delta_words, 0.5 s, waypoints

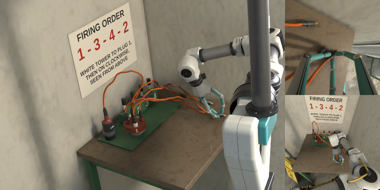R 209 1101 1744, 42 90 9, 63 -21 -75, 14, tips 0 -12 199, 13 8 200, -11 6 199. Base. Camera 1125, -6 48 87, 99 13 0

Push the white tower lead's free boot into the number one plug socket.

R left 2 up 12 tipleft 2 close 14t500508498i490493497m508495497 B500500500
